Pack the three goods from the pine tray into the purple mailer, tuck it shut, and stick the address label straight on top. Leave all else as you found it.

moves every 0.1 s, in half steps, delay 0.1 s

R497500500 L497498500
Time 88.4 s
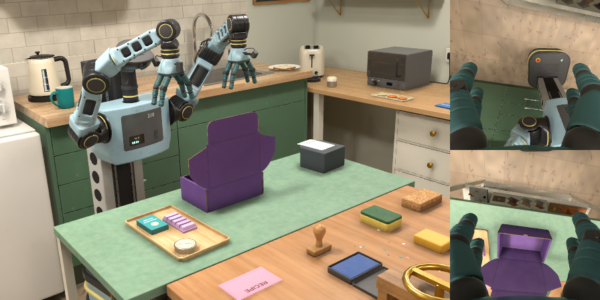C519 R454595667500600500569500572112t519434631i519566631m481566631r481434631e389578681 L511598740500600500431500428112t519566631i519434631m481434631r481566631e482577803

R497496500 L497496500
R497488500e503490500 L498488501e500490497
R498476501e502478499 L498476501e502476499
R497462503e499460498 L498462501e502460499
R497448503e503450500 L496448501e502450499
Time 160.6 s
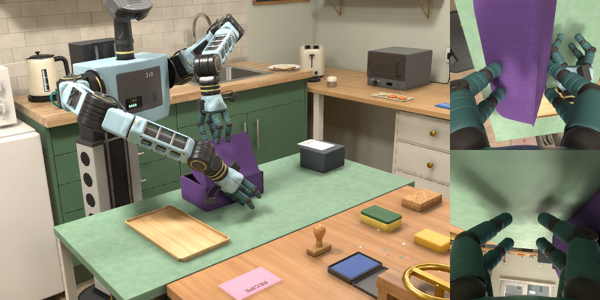C519 R513659603560574532443511581030t519477631i519523631m481523631r481477631e411586590 L489620628507599490557488419054t519535631i519464631m481465631r481535631e500547707

L494574512500500500500
L494570512
L496552508i500502500
Rm500501500 Lm500501500
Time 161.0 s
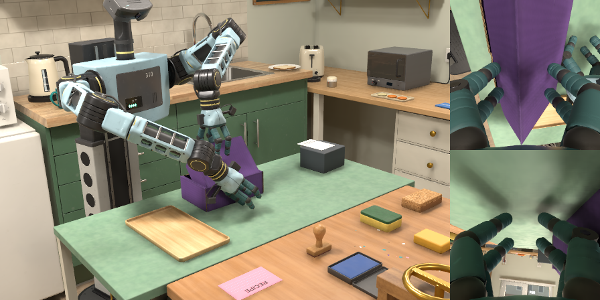C519 R513659603560574532443511581030t519477631i519523631m481523631r481477631e411586590 L488631630507599490557488419056t519535631i519463632m481463632r481535631e501550705

Li500503500m500502500
Lm500503499
Li500504499
Lm500503499
L498506504493500493500i500505500m500503500r500500501
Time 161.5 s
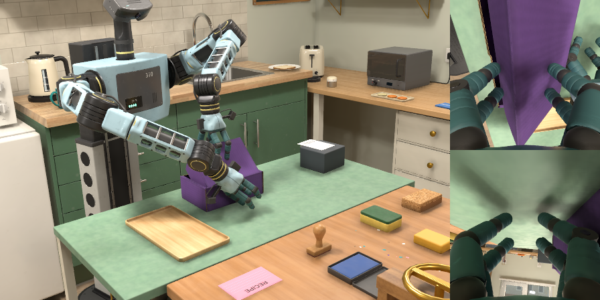C519 R513659603560574532443511581030t519477631i519523631m481523631r481477631e411586590 L488634630507599490557488419056t519535631i519463631m481463631r481535631e502551705

L494518509480498485500i500504500m500503500
Rm500501500 L489528515468498476500i500504500m500503500
L487536519460498472500i500504500m500503500
L484534522469500478500
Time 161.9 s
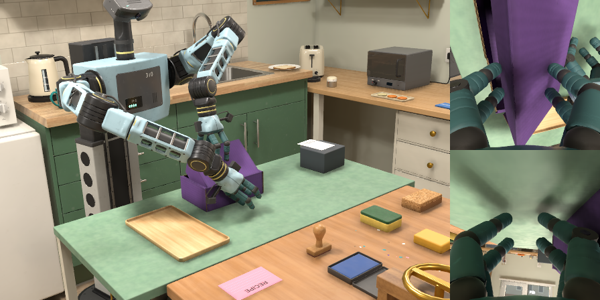C519 R513659603560574532443511581030t519477631i519523631m481523631r481477631e411586590 L488637631515597480557475422055t519535631i519465631m481464631r481536631e501548706

L485530520487500492500m500503500
L487522519507500507500
L490518514524500520500r500497500
Rm500501500 L492516513536500526500t500496499i500506499m500506499r500494499
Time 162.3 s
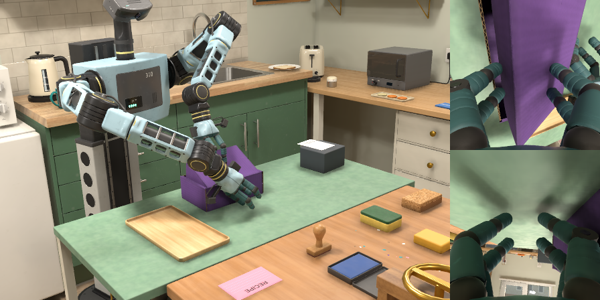C519 R513659603560574532443511581030t519477631i519523631m481523631r481477631e411586590 L486641634520594473555466424057t519538631i519465631m481465631r481538632e498544706

L493516510542500531500t500493499i500510499m500509499r500489499
L494518509543500533500i500509499
L496522505544500535500t500494500i500509499m500509499r500490499
R503492498 L496520505538500529500t500495500i500510499m500510499r500489499
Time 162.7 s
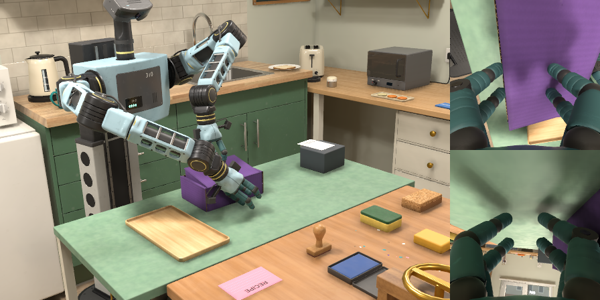C519 R513659603560574532443511581030t519477631i519523631m481523631r481477631e411586590 L485643635506600493559491420050t519534630i519468631m481467631r481537631e502552704

R510482493500498500500 L497516502t500495499i500510498m500510498r500489498
R512476489500496500500 L497498502t500504501i500492501m500493501r500503501
R508480494m500499500 L496478505t500506501r500507501
L498462504t500506501i500490501r500509501
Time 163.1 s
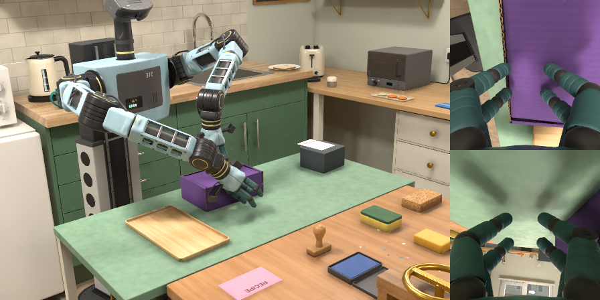C519 R515657601559574533442511581030t519477631i519523631m481524631r481477631e411586590 L484645635496600507559508420044t519531631i519472631m481472630r481530630e503559700

L498450501r500505500
L498454501t500501500m500498500r500501500
Lt500499500r500499500
Lt500499500
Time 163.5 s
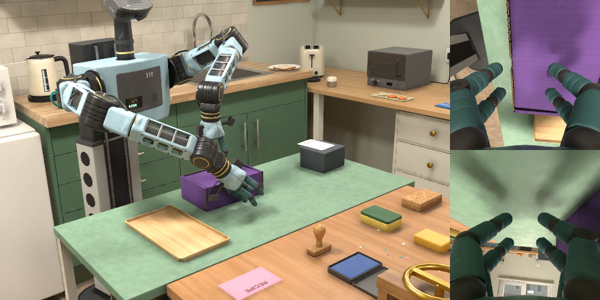C519 R515656601559574533441511580030t519477631i519523631m481523631r481477631e412586590 L484638635495600507559509420055t519536631i519465631m481466631r481536631e503557702

hold
hold
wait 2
Rt500495500i500505500m500505500r500495500 L517500520484502499500t500496500i500504500m500504500r500496500
L535500539469502498500t500492499i500512498m500512498r500488498e537474579
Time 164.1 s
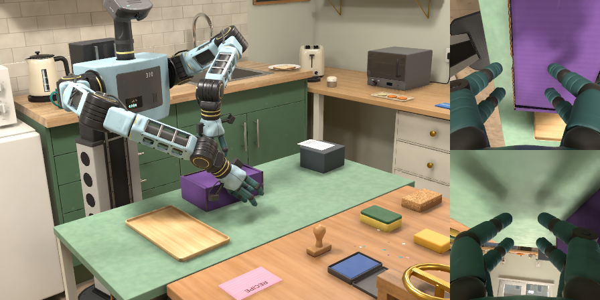C519 R515656601559574533442511580030t519477631i519523631m481523631r481477631e412586590 L484638636495600507559509420054t519535631i519465631m481465631r481536631e503556702

L556500561455502495500t500497500i500504500m500503500r500496500
L569500576450502492500t500490498i500514497m500514497r500486497
L576500586449504490500t500502501i500497501m500497501r500503501e550494663
L581502592451504486500r500504501e552532682
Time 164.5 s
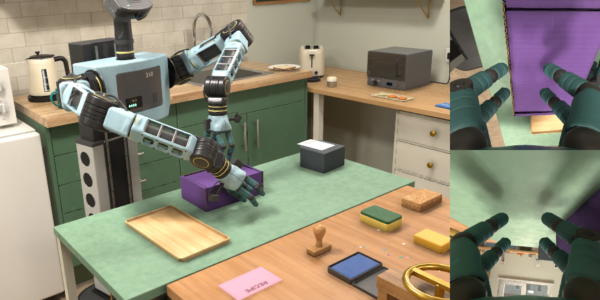C519 R515656601559574533441511580039t519472631i519528632m481528631r481472631e412586590 L492638642498599488558492419039t519528631i519473630m481473630r481527630e509552717

L584502597451504483500t500505501i500493501m500493501e547574700
R496494501500500503500 L589504601452502481500e529608713
R482470503495500511500 L595504605454502477500e501632721
R465440506491502519500 L598504607455500475500e465642712
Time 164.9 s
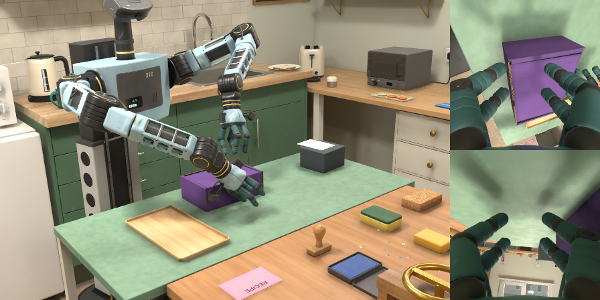C519 R515656601559574533442511580040t519472631i519528632m481528631r481472631e412586590 L505638656504592461555465424046t519531631i519469631m481470631r481530631e517559747

R441412510487502529500 L602504611457500471500e428632699
R424396518484502536500 L605506612461498469500e401612674
R407402532483502542500 L606506614461496466500e386590650
R396420547483502544500e468396518 L606506611464494467500
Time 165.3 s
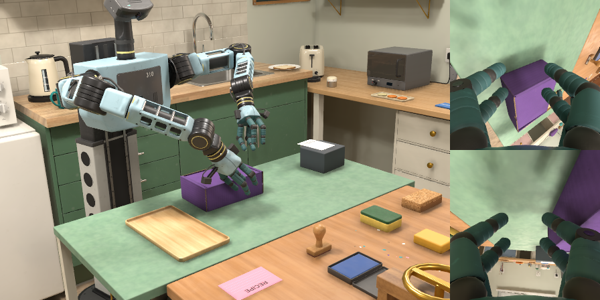C519 R508645602550582528441508580040t519472631i519528632m481528631r481472631e409572590 L521638672515578440547441435046t519531631i519469631m481469631r481531631e509581780

R385444563484502546500e468422513 L608506612466492466500
R384462571483502544500e469440512 L606506611467492464500
R394474568485502540500 L604506610467490464500
R410484560487500534500 L604506610469488463500
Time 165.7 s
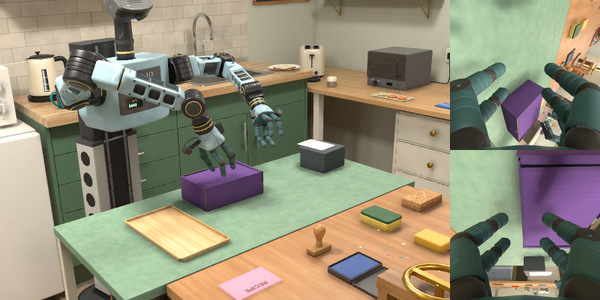C519 R491635611530593520441502581040t519472631i519528632m481528631r481472631e403557592 L539639689529561427537422450046t519531631i519469631m481469631r481531631e491590797

R439490541492500523500 L608508612472484464500e431554524
R465496523 L604514608474482464500e430600508
L575532577480486472500
L539548541e471584487
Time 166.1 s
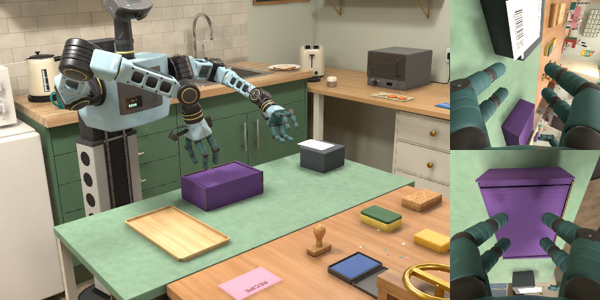C519 R480633619517598514442499581040t519472631i519528632m481528631r481472631e401551594 L556640706544542421524409465046t519531631i519469631m481469631r481531631e479598802

L514554512e503526490
L503540505e517494496
Le517482500
hold
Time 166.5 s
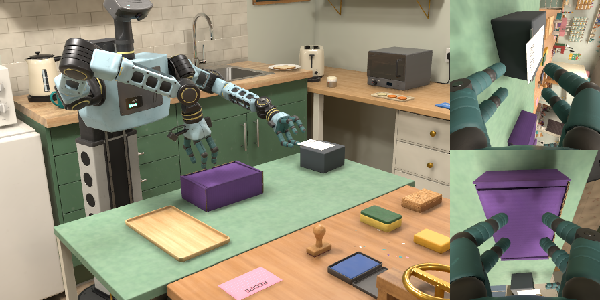C519 R480633619516598514442498581040t519472631i519528632m481528631r481472631e401551594 L562647711549534420519406471046t519531631i519469631m481469631r481531631e477607801

hold
hold
hold
hold
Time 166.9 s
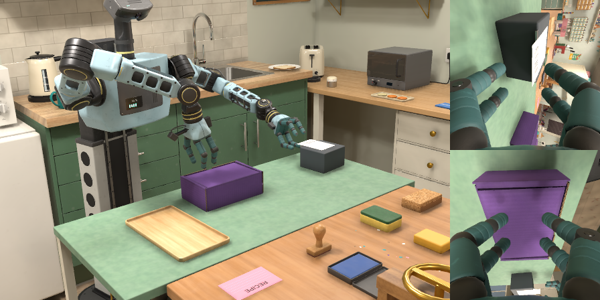C519 R480633619516598514442498581040t519472631i519528632m481528631r481472631e401551594 L562649712550534420519406471046t519531631i519469631m481469631r481531631e478605801

hold
L496498498
L495498496
R496500498
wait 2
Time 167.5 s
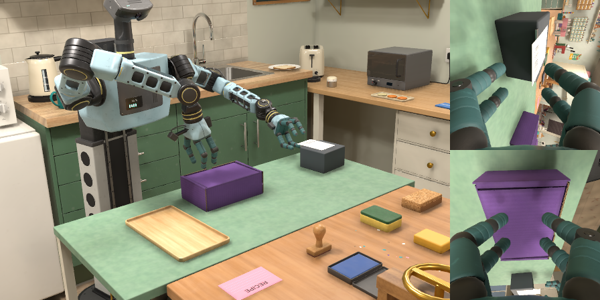C519 R480633619516598514442498581040t519472631i519528632m481528631r481472631e401551594 L561649711550534420519406471046t519531631i519469631m481469631r481531631e478605801

hold
L499498498t500498500i500501500m500501500r500499500
L509498489t500495500i500505500m500505500r500495500e529472496
L520496480t500495500e553454489
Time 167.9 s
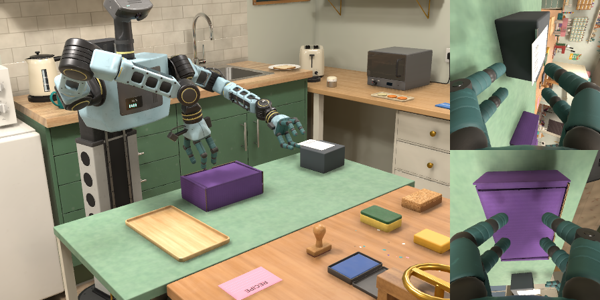C519 R479633619516598514442498581040t519472631i519528632m481528631r481472631e401551594 L561649711550534420519406471045t519530631i519469631m481469631r481530631e478605801

L526498474t500494500i500505500m500505500r500495500e569440483
L529500472502498499500t500494500i500505500m500505500r500495500e567448477
L526500471t500494500i500505500m500505500r500495500e562456473
R496498501 L525498473t500494500i500505500m500505500r500495500
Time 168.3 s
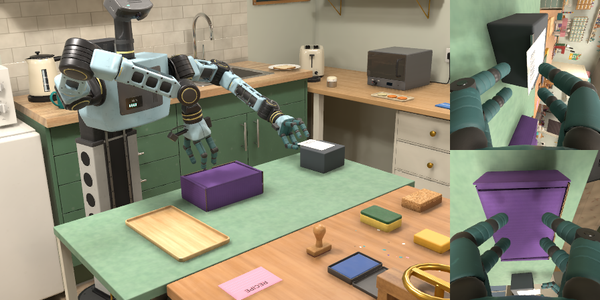C519 R480633619516598514442498581040t519472631i519528632m481528631r481472631e401551594 L566649707549534420518406471031t519523631i519475631m481475631r481524631e486598799

L518498480t500494500i500505500m500505500r500495500
Lt500494500i500505500m500505500r500495500
Lt500494500i500505500m500505500r500495500
Lt500494500i500505500m500505500r500495500
